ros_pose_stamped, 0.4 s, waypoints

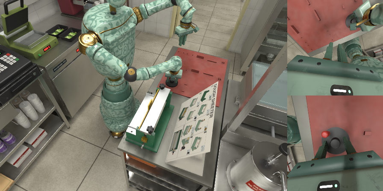R 511 74 905, -10 24 -96, 92 40 0, 50. L 482 202 1137, 1 1 -100, -46 -89 -1, 16. Base. Camera 852 -806 1780, -37 55 -75, 82 57 1
right_pose: {position: {x: 0.5113, y: 0.0743, z: 0.9049}, orientation: {x: -0.543, y: -0.829, z: -0.074, w: 0.110}}
right_gripper: {position: 0.0500}
left_pose: {position: {x: 0.4819, y: 0.2017, z: 1.1369}, orientation: {x: -0.971, y: 0.239, z: -0.006, w: 0.005}}
left_gripper: {position: 0.0156}
base: {forward: 0.0000, left: 0.0000, turn_left: 0.000}

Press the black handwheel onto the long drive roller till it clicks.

right_pose: {position: {x: 0.5114, y: 0.0743, z: 0.9050}, orientation: {x: -0.539, y: -0.832, z: -0.070, w: 0.112}}
right_gripper: {position: 0.0000}
left_pose: {position: {x: 0.4817, y: 0.2016, z: 1.1372}, orientation: {x: -0.969, y: 0.246, z: -0.005, w: 0.002}}
base: {forward: -0.0001, left: 0.0000, turn_left: 0.001}
